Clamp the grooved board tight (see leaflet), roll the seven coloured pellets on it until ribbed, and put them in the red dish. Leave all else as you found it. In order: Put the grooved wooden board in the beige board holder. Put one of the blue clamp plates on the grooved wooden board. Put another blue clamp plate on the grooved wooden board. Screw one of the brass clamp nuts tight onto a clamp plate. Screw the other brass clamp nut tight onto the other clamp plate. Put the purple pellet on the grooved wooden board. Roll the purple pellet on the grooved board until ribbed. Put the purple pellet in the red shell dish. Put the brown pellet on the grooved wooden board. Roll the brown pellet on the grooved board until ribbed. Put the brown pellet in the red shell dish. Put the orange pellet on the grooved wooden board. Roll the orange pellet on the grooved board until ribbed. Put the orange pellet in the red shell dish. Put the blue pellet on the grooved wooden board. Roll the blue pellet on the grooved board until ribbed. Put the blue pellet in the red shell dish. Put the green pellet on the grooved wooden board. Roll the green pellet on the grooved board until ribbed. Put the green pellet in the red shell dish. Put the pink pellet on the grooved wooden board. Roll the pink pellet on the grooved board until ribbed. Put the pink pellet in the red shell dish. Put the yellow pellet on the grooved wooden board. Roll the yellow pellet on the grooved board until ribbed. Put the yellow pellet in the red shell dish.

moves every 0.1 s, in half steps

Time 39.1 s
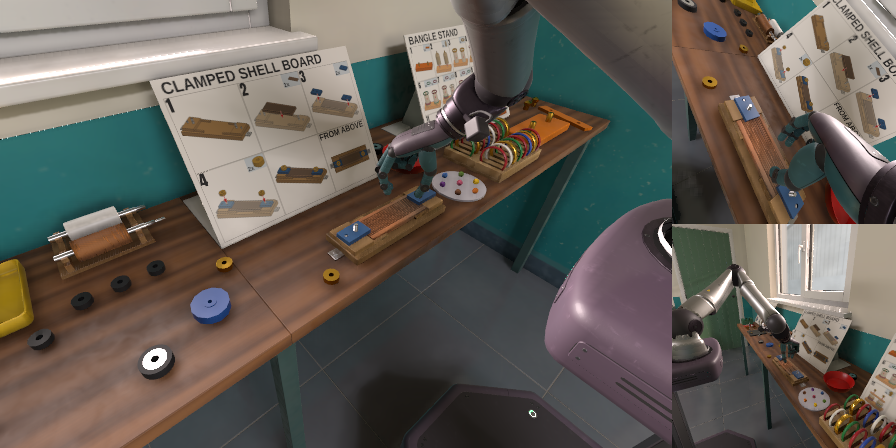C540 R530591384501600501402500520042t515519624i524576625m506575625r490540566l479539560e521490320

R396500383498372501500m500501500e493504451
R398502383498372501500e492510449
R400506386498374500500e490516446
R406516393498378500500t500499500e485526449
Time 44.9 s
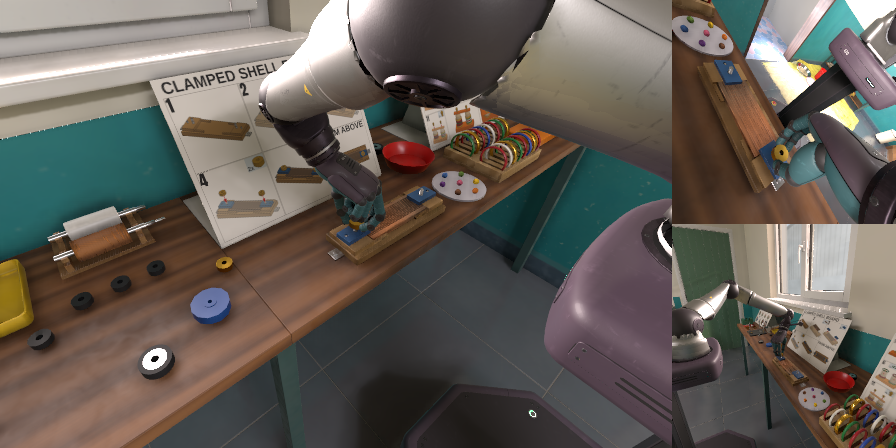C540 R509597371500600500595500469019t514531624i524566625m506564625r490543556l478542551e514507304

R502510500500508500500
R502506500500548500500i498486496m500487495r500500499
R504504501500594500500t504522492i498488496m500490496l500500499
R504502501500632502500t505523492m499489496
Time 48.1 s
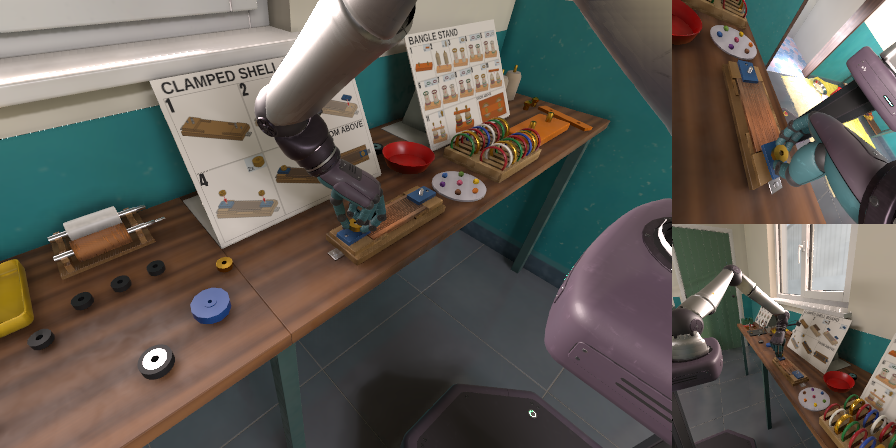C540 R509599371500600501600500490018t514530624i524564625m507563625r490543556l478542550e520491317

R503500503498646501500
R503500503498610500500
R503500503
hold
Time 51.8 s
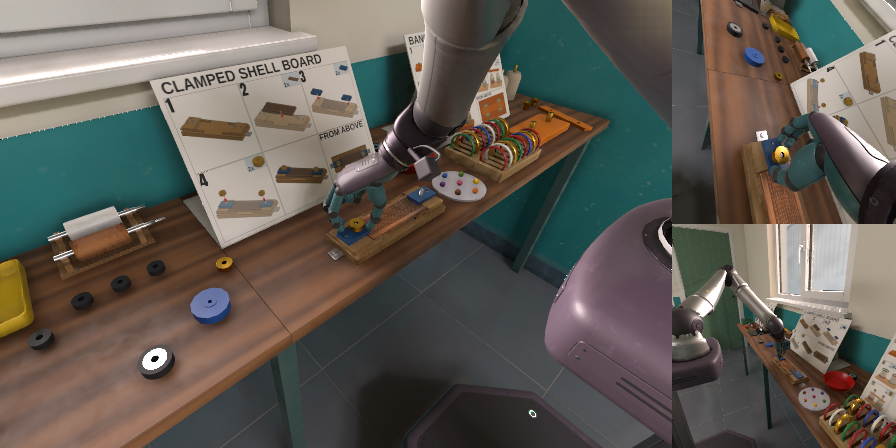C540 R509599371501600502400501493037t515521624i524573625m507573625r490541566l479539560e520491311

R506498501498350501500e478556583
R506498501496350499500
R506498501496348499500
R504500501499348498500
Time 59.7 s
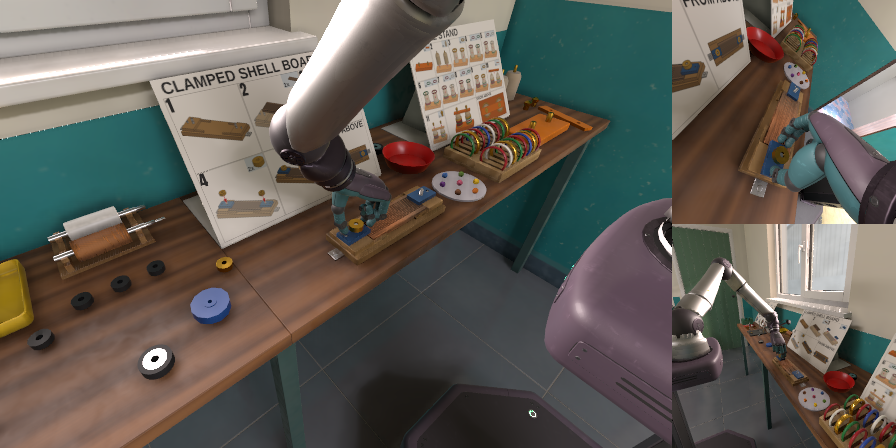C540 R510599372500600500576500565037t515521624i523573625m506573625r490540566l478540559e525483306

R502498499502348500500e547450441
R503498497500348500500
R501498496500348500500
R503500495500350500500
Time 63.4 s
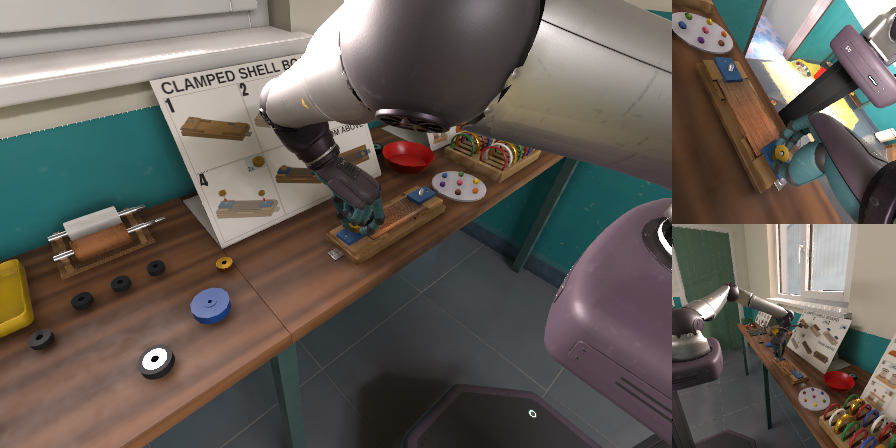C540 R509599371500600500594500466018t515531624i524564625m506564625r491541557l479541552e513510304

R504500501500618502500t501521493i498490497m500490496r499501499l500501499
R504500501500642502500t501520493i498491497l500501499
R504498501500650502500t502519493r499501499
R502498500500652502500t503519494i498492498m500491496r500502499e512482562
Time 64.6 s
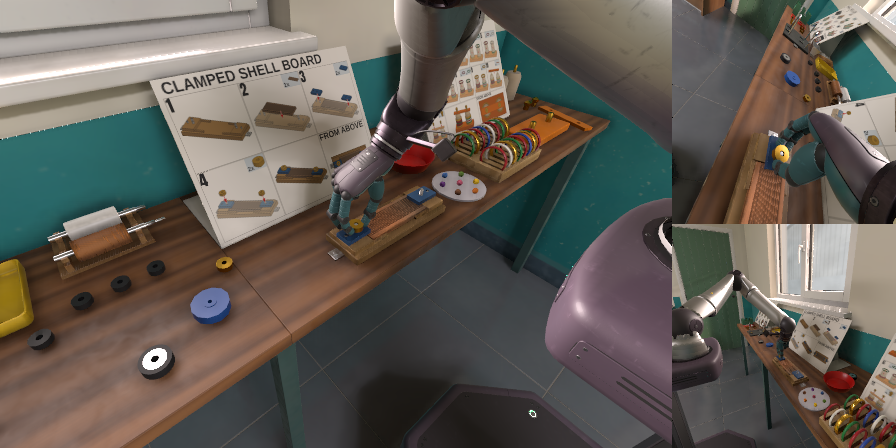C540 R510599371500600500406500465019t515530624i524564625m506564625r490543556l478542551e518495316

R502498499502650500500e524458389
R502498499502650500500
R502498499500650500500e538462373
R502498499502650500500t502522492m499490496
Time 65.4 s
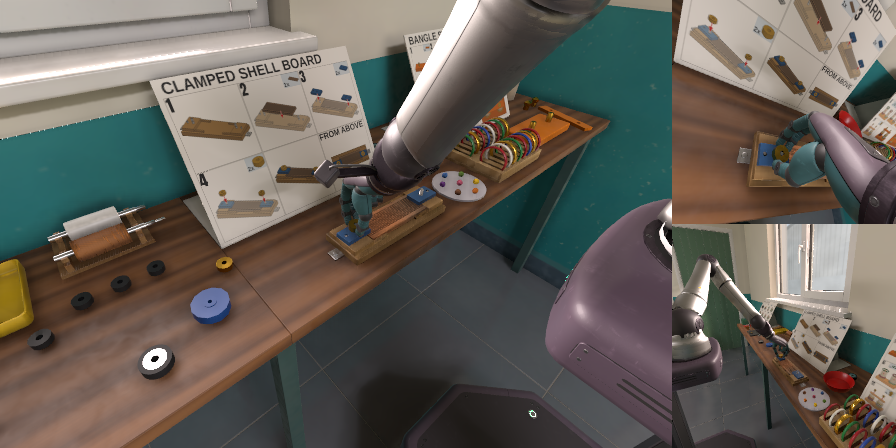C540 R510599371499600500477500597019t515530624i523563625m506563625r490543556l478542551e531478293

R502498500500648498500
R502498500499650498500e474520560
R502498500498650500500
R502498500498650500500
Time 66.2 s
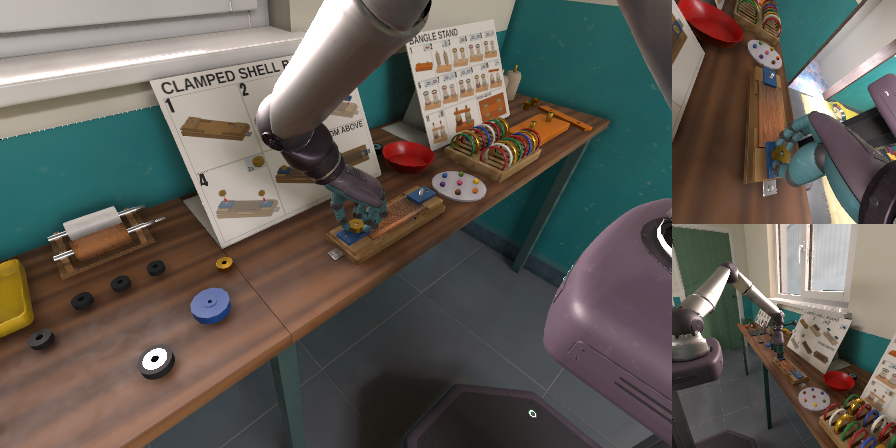C540 R510599371500600501600500509019t515530624i524564625m506563625r490543556l478542551e522488313

R501498502498650501500i498491497
R503498503498650501500t504520494m500493497
R503498505498624501500t506519494
R503498507498578500500t509518494i498492497
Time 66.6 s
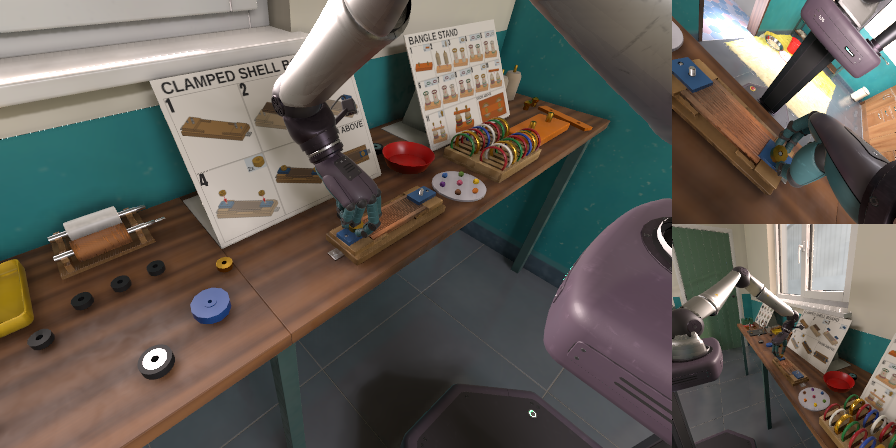C540 R509599371500600501573500432016t508531623i524563625m506561624r490543556l478542551e521493328

R503498505500536500500t512517495m500496498
Rt513517495
Rt513517495i498491497m500497499
Rt512518494i498489497m500499500
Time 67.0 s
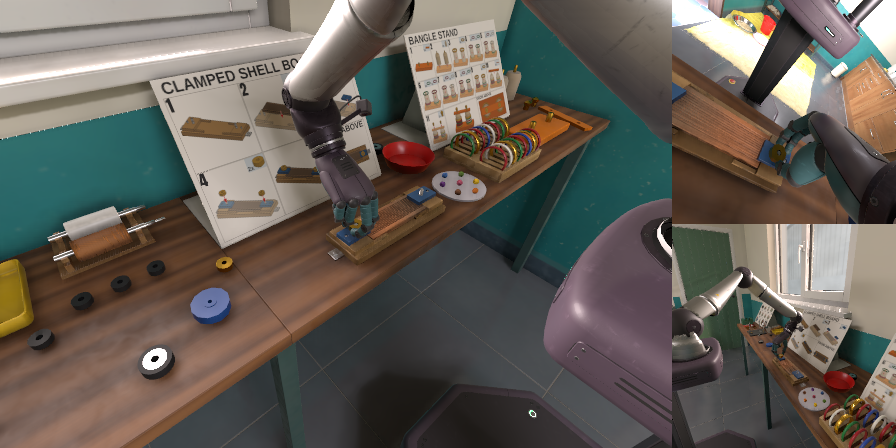C540 R509599370500600500562500421015t511531623i524564625m506559623r490543556l478542551e522493330

Rt509514496i498492498
Rt503505499i499497499
Rt500499500i500501500m500501500
Rt500497500i501503500m500503500
Rt501495500i501505500m500506500
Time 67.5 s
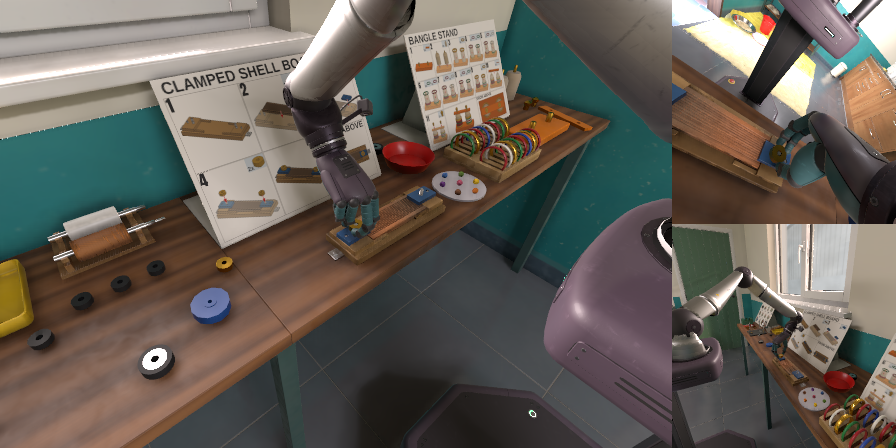C540 R509599370500600500561500421019t509529623i523566625m506560623r490543556l478542551e522493330

Rt504491500i500509500m500512501r500498504l501498502
Rt506490500i500506500m500514501r500499504l500499503
Rt505494501m501510502r500498507l501498506
Rt503499501m501503501r500500504l500499504
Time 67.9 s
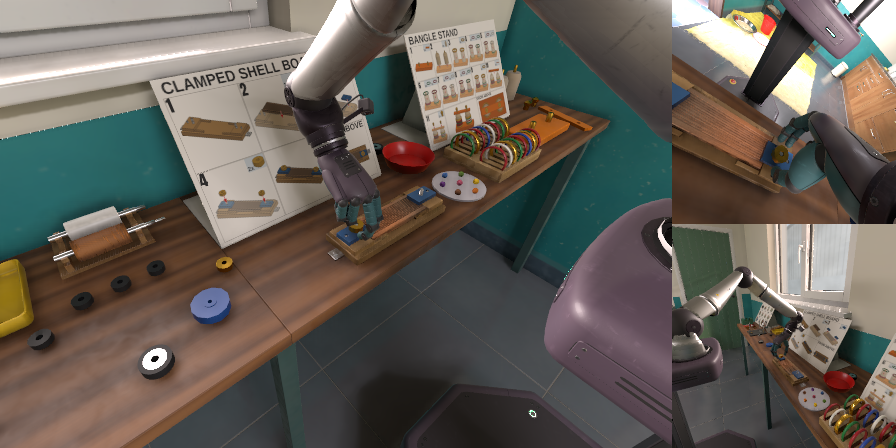C540 R510599371500600500562500421040t514519624i524573625m506574625r490541560l478540554e522493330

Rt501501501r500500504
R502496500m500498500r500500502l500500502
R504476501r500500502
R501456496500494500500l500500502
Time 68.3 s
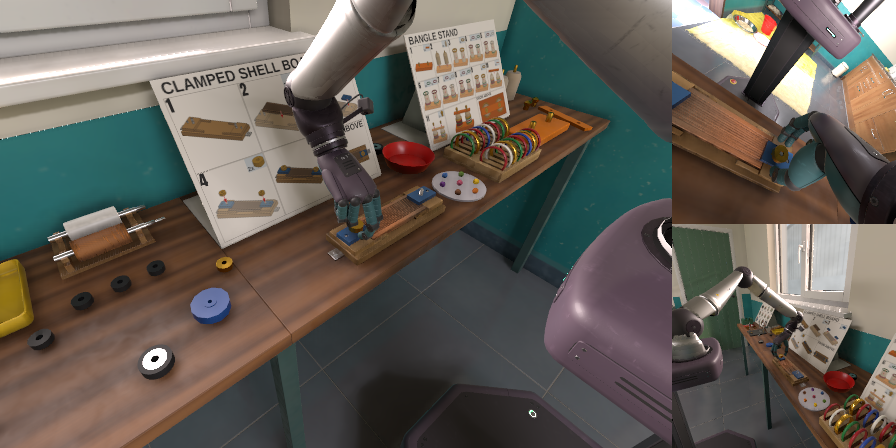C540 R509599371500600500562500421038t515520625i524573625m507573625r490541564l478540558e522493330

R495446478500472500500r500499501
R483452457500444500500t500499500i500501500m500501500r500499501
R467470447500416500500r500499501l501500501
R449484447500398500500
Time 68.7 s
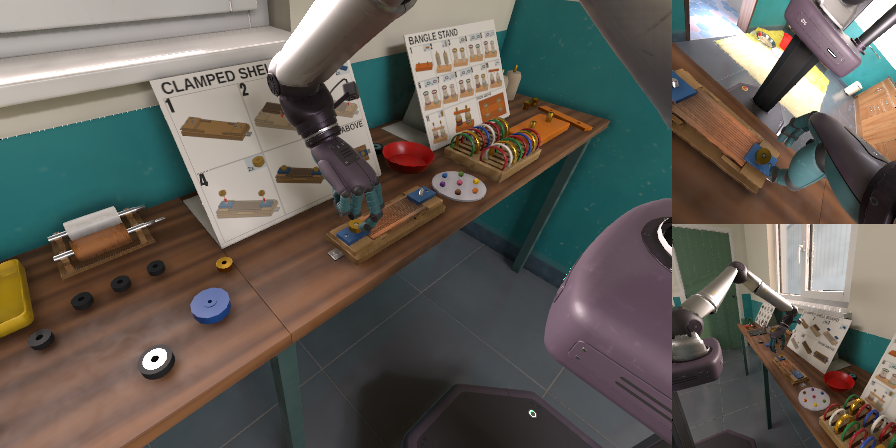C540 R507591366500600500579500439039t515520625i524574625m507574625r490540565l478540559e523487322

R432494457500388500500
R419498468500386500500i500501500m500501500
R411498477500386500500
R405500484500386500500t500499500
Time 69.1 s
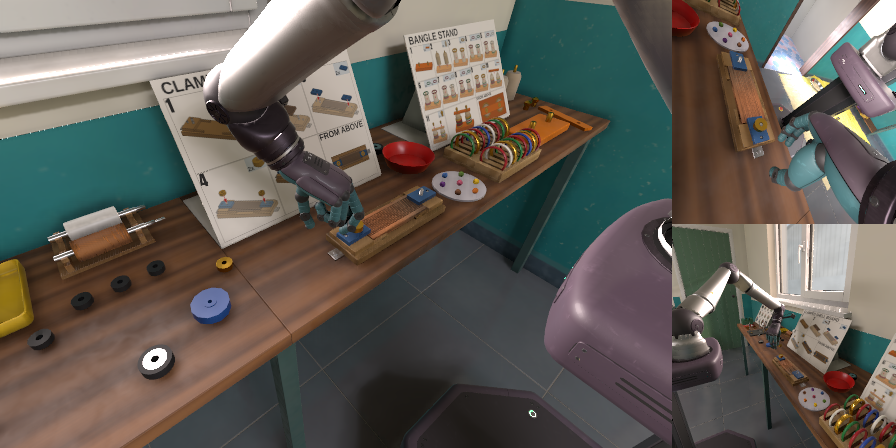C540 R495590360500600500600500499041t515519625i524575625m507575625r490540566l479540560e522488311

R400498487500384500500
R400498489502384500500i500501500m500501500
R399500491502384500500t500499500
R399502491502384500500
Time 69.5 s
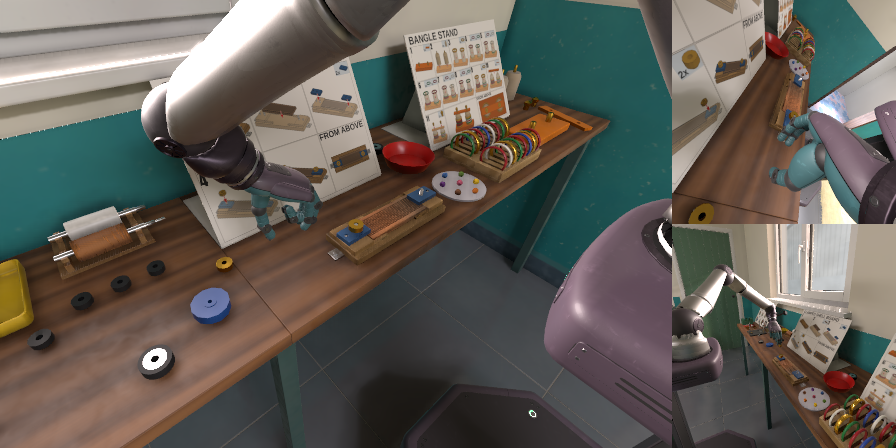C540 R478590358500600500580500560042t515518625i524576625m507576625r490540566l479540560e522489303

R401508491502384500500
R404514490500386500500
R412524489500390502500
R423534488500398502500
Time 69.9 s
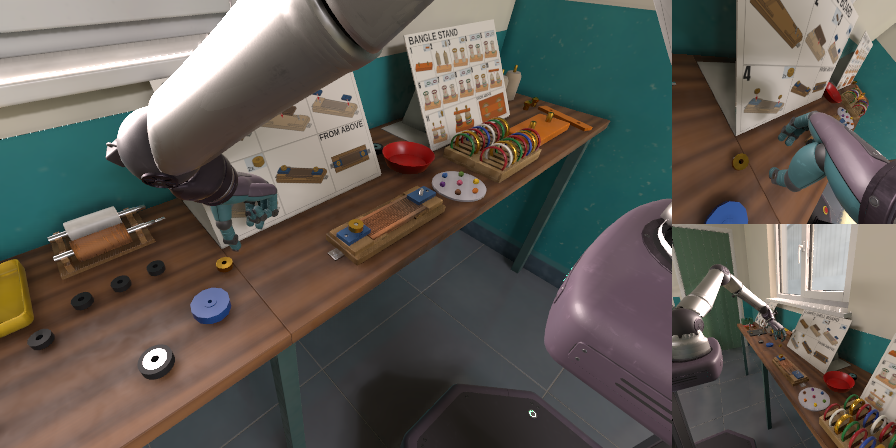C540 R462593356501600500526500596043t515518625i524576625m507576625r490540566l479540560e522489299

R441542490501416502500
R459542490501436502500
R477532494500462502500
hold
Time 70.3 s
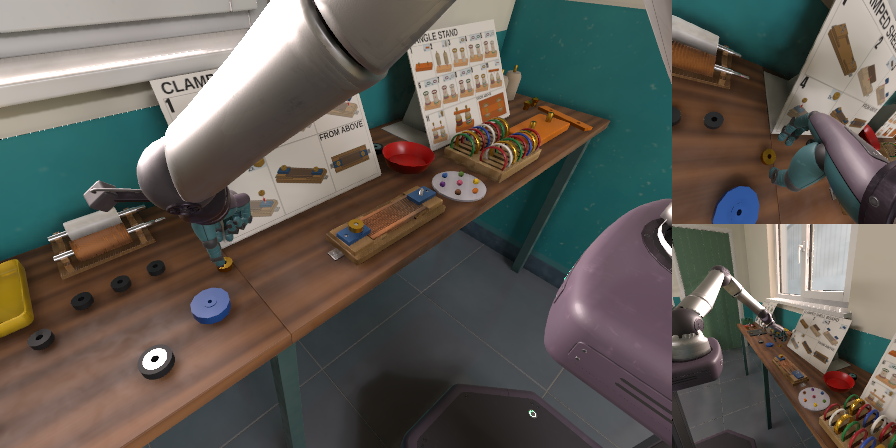C540 R453599354501600501485500599043t515518625i524576625m507576625r490540566l479540560e521490299

R500504502500494502500
hold
hold
hold
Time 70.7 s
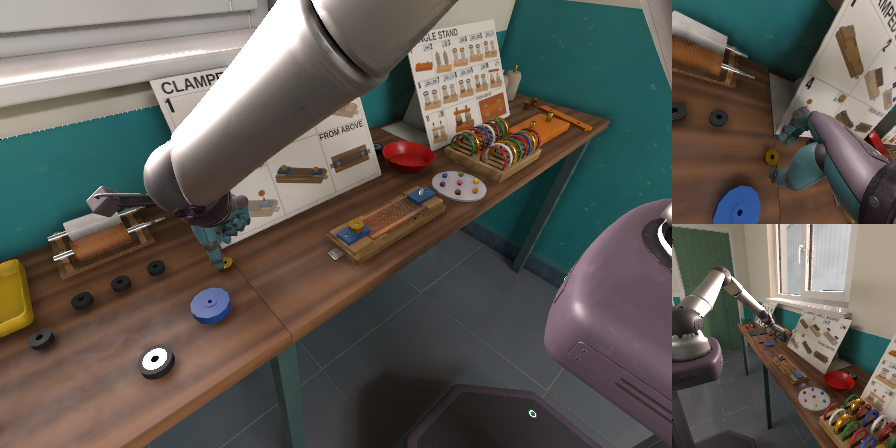C540 R453600354500600500482500598043t515518625i524576625m507576625r490540566l479540560e521490299

hold
R502514499
R502530499
R502544499
R502542500t500507500i500495500m500494500
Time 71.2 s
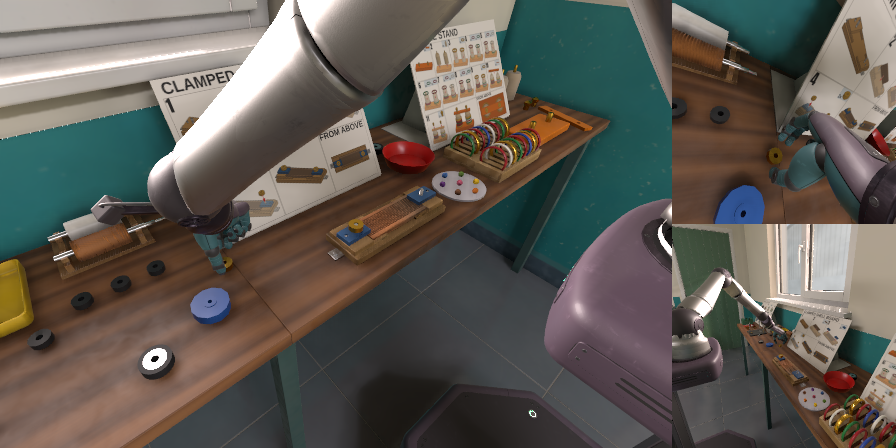C540 R453603354500600500482500598043t515518625i524576625m507576625r490540566l479540560e520493299

R502530500t500513500i500489500m500488500
R502514500500500502500i500489500m500488500
Rt500501499i500498500m500499499
Rt501505499i500499500m500498499r500500499l500500499
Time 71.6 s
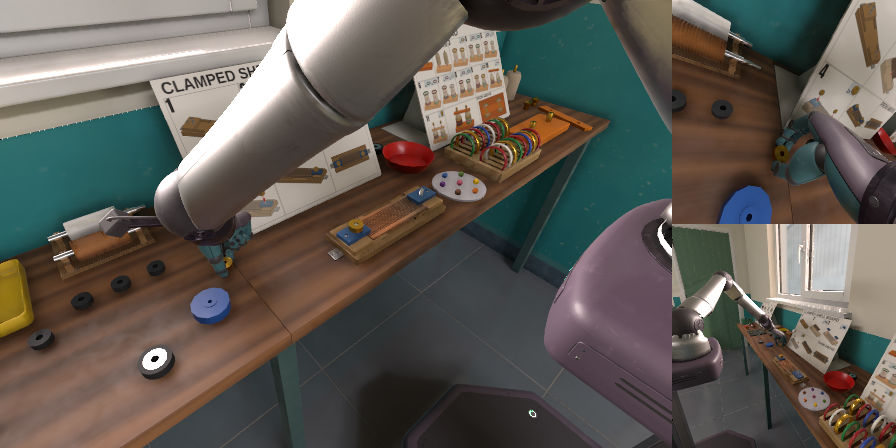C540 R453608354500600500482500598023t515528625i524566625m507566625r490540566l479540560e519496299

Rt501509497i499498499m499496498r500500497l500500497
R502494500t501512497i499495499m499494499
R502474500r500500497
R506448501500496500500t500508498m500494498r500500497l501500498
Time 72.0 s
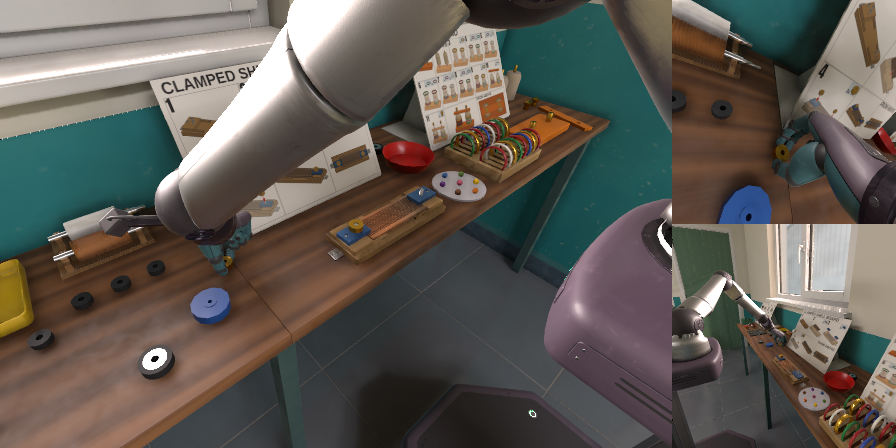C540 R453608354500600500482500598020t516531624i523566625m506566625r490540563l479540557e519495299

R521418507500480500500t500504499i500498499m500495498l501501498
R541402518500456500500r500500497l500501498
R566416532500426500500m500496499r500500497l500500498
R587442541500402500500t499506499i500498500l500500498
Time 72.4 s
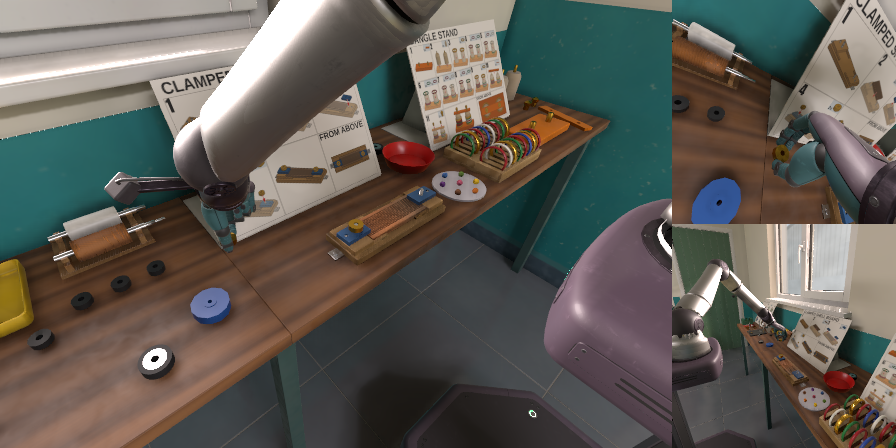C540 R457594357500600500463500593021t516530624i523566624m506566625r490540560l479540554e527481301

R599472544500388500500t499508498m500496499r500501498l500501498
R600488544500384500500t500509498i500497500m500495498l500501498e582426641
R597496541500388500500m500494498r499501499e582446657
R592498538500392502500t500510498i499496499m500493498r499501499l500501499e579466654
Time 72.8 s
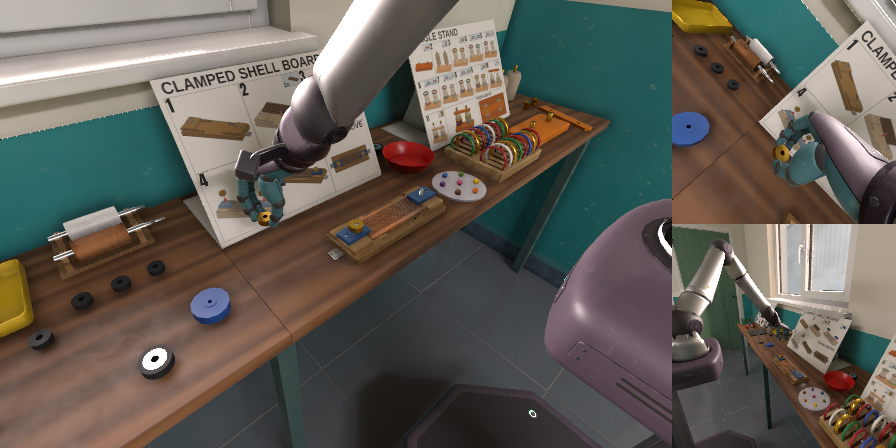C540 R473591365500600501415500553020t515530624i524565625m506566625r490541558l479541552e540468321

R592498536498392501500l500501499e568484631
R598498540498388501500r500501499
R605500543498382500500
R608502546499380498500
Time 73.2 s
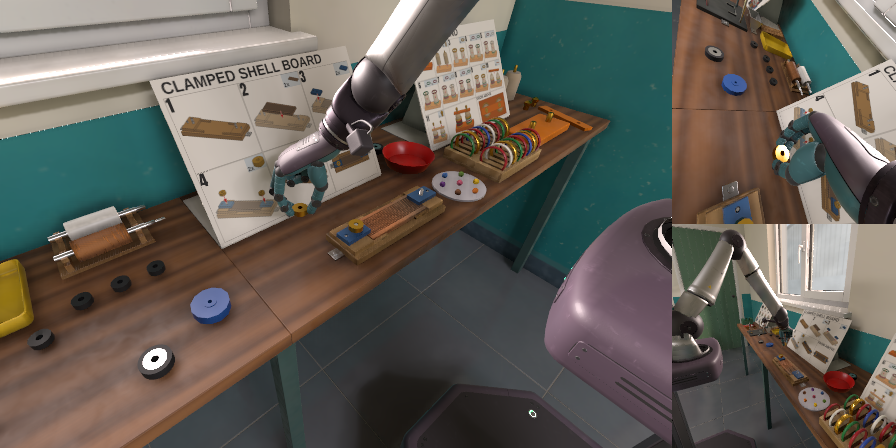C540 R487590372499600501400499492020t515530624i523565625m506566625r490542556l478542551e549466340

R610502549499378498500t500510497r500502499
R609502551499378498500
R609502551499378498500
R609502553499378498500
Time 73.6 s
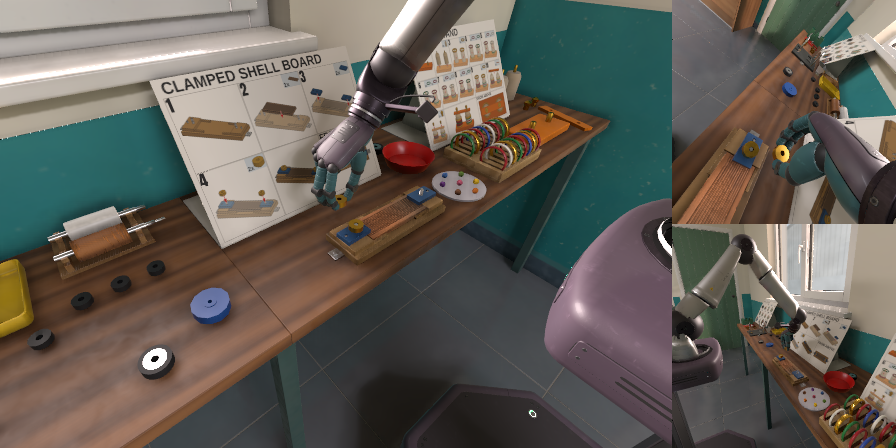C540 R505590379499600501428500430020t515530624i523565625m506566625r490543556l478542551e550472351

R607502552499378498500
R607502552500378498500e493542546
R605502552500380498500e479538526
R603502551500380498500e455538498
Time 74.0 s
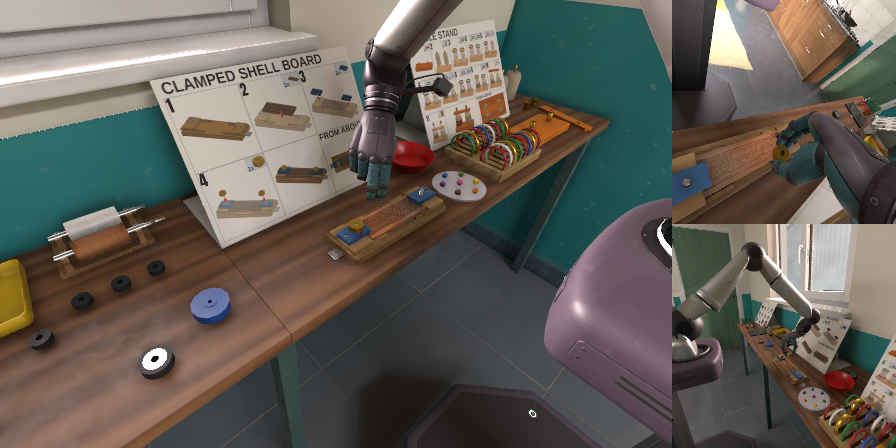C540 R522591387499600500489500401020t515530624i523565625m506566625r490543556l478542551e549478358

R599502550501384496500e435538472
R590502546501390496500e426536456
R579500539500402498500e432532449
R568500535500416498500e440528449
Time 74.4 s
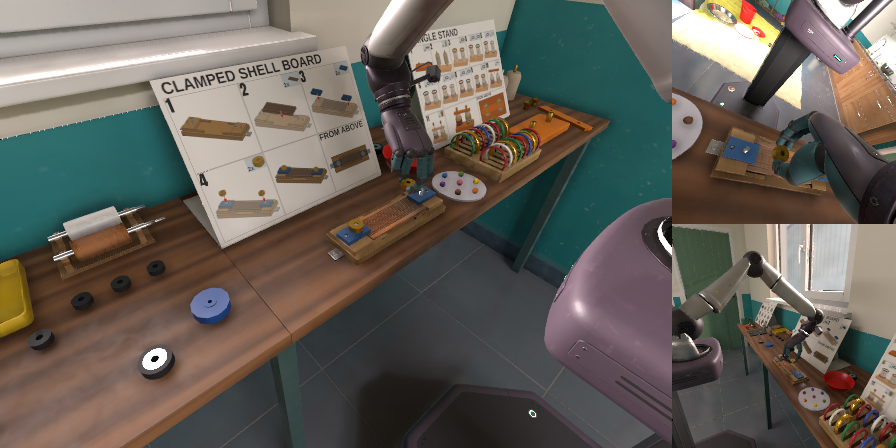C540 R537591395499600499550500413020t515530624i523565625m506566625r490543556l478542551e539483353

R551500527502438499500e455522456
R529500517502464499500e472514473
R512500509
Rt499506499i500498500m500494498
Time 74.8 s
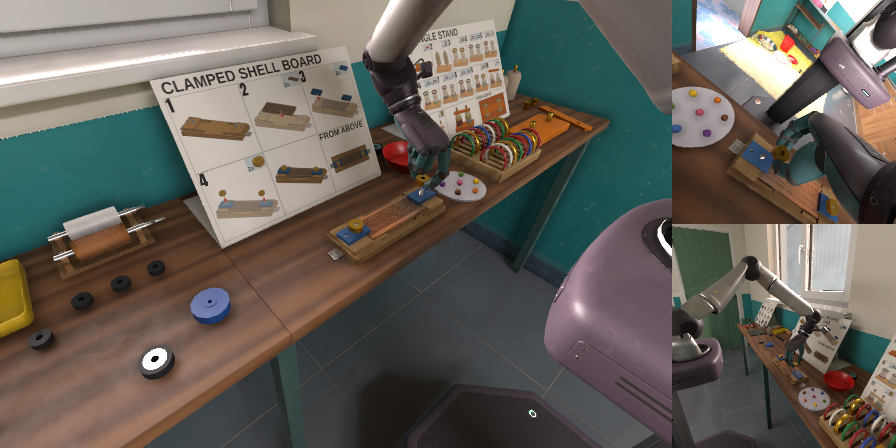C540 R544591398500600500571500430020t515530624i523565625m506566625r490543556l478542551e534485347

hold
hold
Rt500507498i500499500
hold
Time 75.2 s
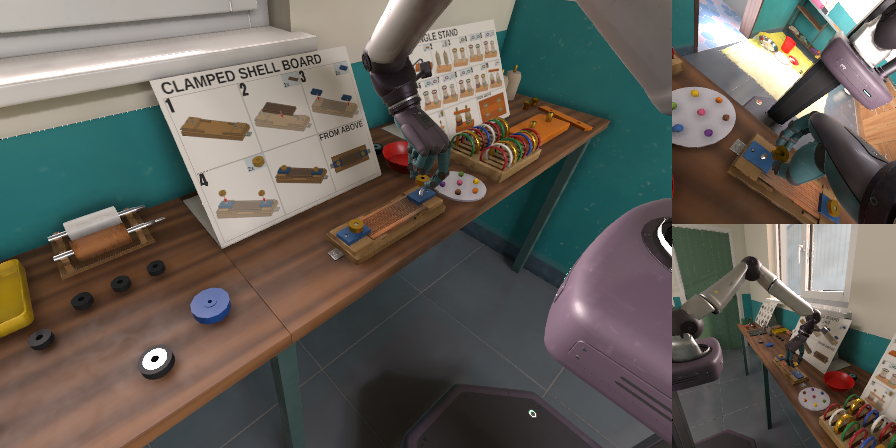C540 R544591399500600500571500430021t514529625i524565625m506565625r490543556l478542551e533485347

R503502503500498500500
R508508510e491516504
R511514515e486524507
R513518515e484528507
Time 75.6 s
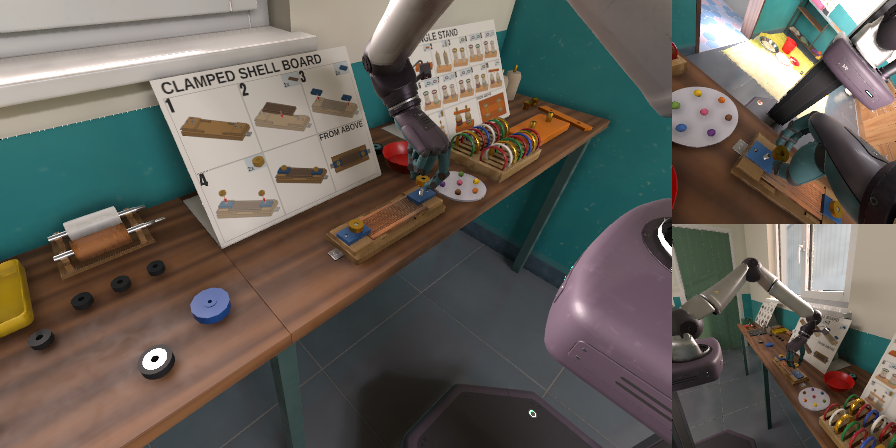C540 R544592400500600500572500430021t514530624i524565625m506565625r490543556l478542551e532487348

R509516512e485526505
R507516506t501508498i500498499e484524500
R503512503e482522496
R502512499m500494497e483522494
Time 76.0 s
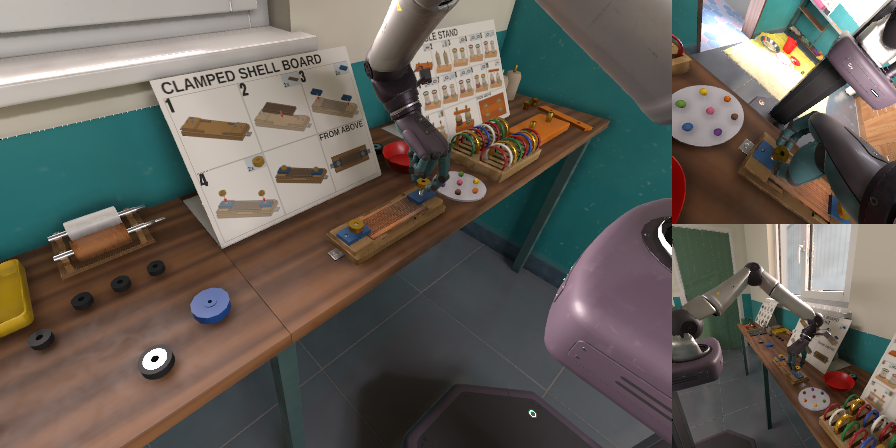C540 R545595401500600500572500431020t515530624i524565625m506565625r490543556l478542551e530491348

R502508500e483520492
R502508499e483520492
R502506500e487516493
Re491512496
